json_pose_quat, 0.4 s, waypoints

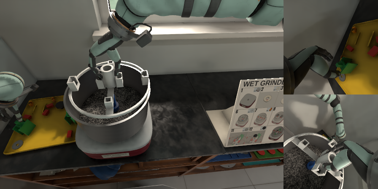R 444 66 331, 0 -1 -100, 0 100 -1, 29, tips 13 18 104, 18 59 105, 4 60 105. L 455 492 106, -25 5 -97, -21 -98 1, 43, tips 13 -11 104, 18 -67 105, 4 -67 106. Base. Camera 159 -4 558, 65 -7 -76, -8 -100 2
{"right": {"position": [0.444, 0.066, 0.331], "rotation": [0.002, 0.001, -1.000, 0.005], "gripper": 0.029, "thumb": [0.013, 0.018, 0.104], "index": [0.018, 0.059, 0.105], "middle": [0.004, 0.060, 0.105]}, "left": {"position": [0.455, 0.492, 0.106], "rotation": [0.011, -0.986, 0.107, 0.130], "gripper": 0.043, "thumb": [0.013, -0.011, 0.104], "index": [0.018, -0.067, 0.105], "middle": [0.004, -0.067, 0.106]}, "base": [0.000, 0.000, 0.000]}

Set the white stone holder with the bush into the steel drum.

{"right": {"position": [0.445, 0.077, 0.325], "rotation": [-0.001, 0.001, -1.000, 0.001], "gripper": 0.014, "thumb": [0.014, 0.035, 0.100], "index": [0.017, 0.048, 0.102], "middle": [0.004, 0.054, 0.103]}, "left": {"position": [0.455, 0.494, 0.090], "rotation": [0.014, -0.986, 0.098, 0.130], "thumb": [0.013, -0.010, 0.104], "middle": [0.004, -0.067, 0.105]}}
